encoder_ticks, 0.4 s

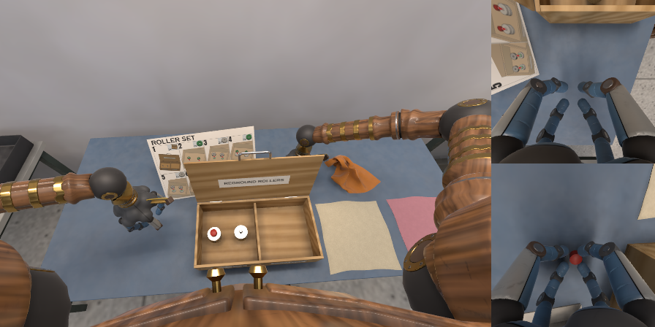R joints 48 78 -129 100 74 -58 -76, 551 -267 22, -11 -1 -99, -70 71 7, 33, tips 0 -26 179, 26 0 179, -1 27 179, -26 0 179. L joints 78 86 -131 141 -126 69 -64, 359 320 158, 0 -1 -100, -71 -71 1, 33, tips 0 27 179, 27 0 179, 0 -26 178, -27 0 179. Torso joints 494. Base. Camera 104 -4 923, 52 -4 -86, -7 -100 0
2594,2937,579,3182,2892,1386,1189,33,0,-26,179,26,0,179,-1,27,179,-26,0,179,2934,3025,557,3650,611,2829,1325,33,0,27,179,27,0,179,0,-26,178,-27,0,179,494,0,0,2048

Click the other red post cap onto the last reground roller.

2610,2939,579,3178,2855,1410,1191,32,0,-26,180,26,0,179,0,26,179,-26,0,179,2933,3025,557,3650,611,2829,1326,33,0,26,179,27,0,179,0,-27,178,-27,0,179,494,0,0,2048
